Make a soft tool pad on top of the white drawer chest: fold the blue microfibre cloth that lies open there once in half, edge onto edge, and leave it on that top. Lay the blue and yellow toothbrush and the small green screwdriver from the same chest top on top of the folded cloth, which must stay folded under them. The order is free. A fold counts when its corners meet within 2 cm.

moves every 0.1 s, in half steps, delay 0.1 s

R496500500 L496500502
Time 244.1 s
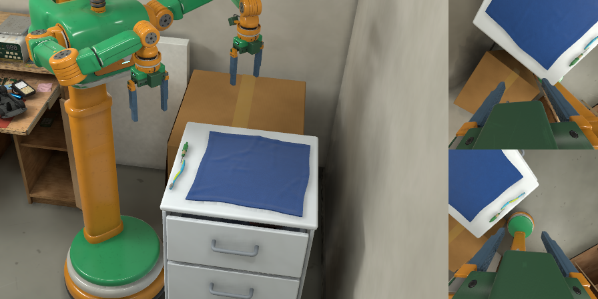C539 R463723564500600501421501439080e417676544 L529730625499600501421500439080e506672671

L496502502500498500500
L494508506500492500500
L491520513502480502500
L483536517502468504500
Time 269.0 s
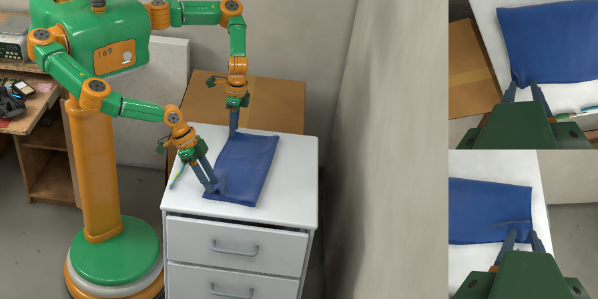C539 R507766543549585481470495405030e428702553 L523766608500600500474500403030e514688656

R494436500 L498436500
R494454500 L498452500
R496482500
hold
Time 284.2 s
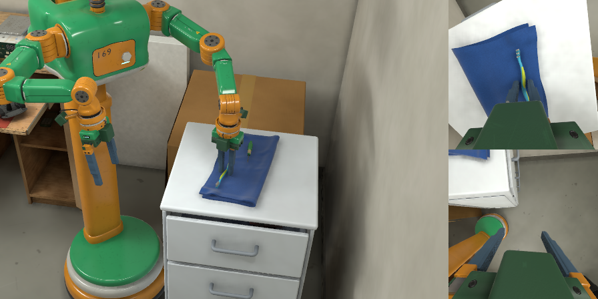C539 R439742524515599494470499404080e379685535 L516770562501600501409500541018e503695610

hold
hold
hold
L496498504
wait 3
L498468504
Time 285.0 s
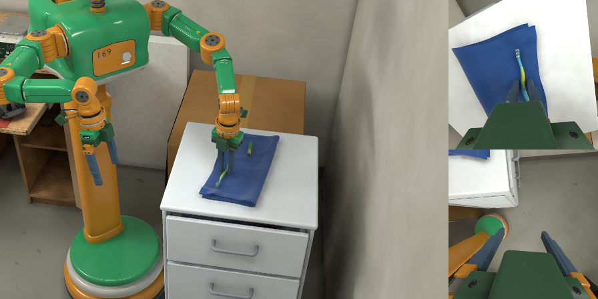C539 R439742524515599494470499404080e379685535 L516770562501600501409500541018e503695610

L496436508500500500518
L493424518
Re506500500 L490428529500500502525e522454531
L486430535
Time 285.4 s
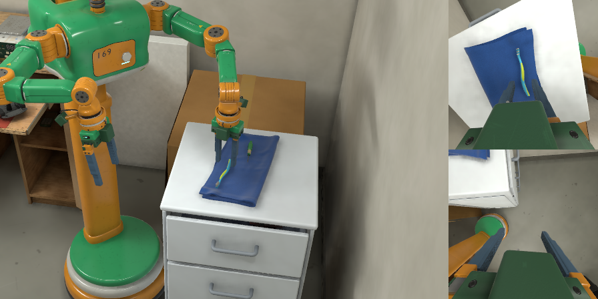C539 R439742524515599495470499404080e379685535 L515758563501600501409501541047e507687615

L484430539500500502523
L484432541
L486436539
L489460527
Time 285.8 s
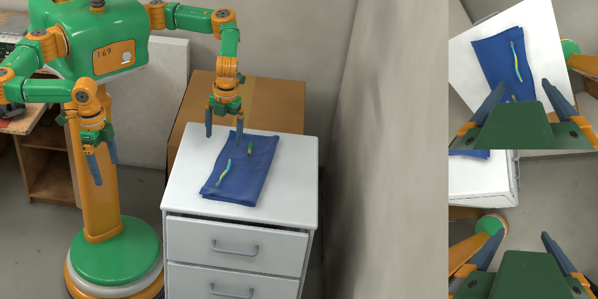C539 R439742524515599495470499404080e379685535 L513743571501600500409501541080e511679624

L495486512
hold
L498500502
hold
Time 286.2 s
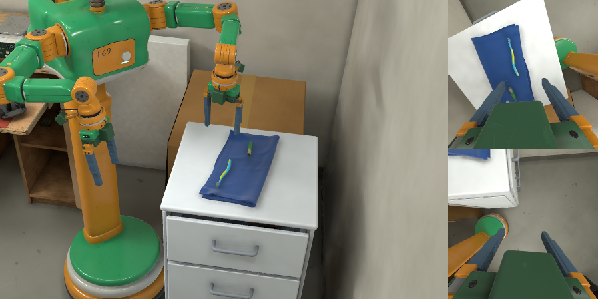C539 R440742524515599494470499404080e379685535 L512740573500600501409500542080e511678625

hold
hold
hold
hold
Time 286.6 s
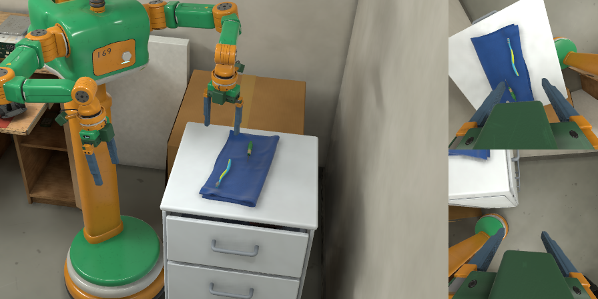C539 R439741524515599494470499404080e379685535 L512740573500600501409500541080e511678625

hold
hold
hold
hold
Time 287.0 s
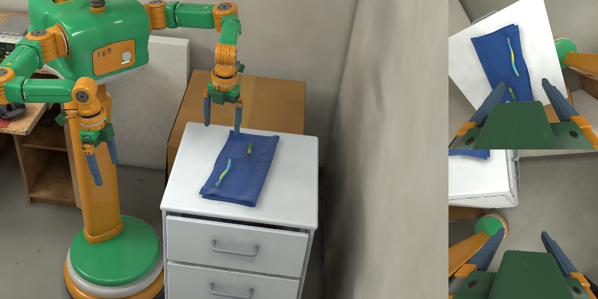C539 R439742524515599494470499404080e379685535 L512740573500600501409500541080e511678625

done
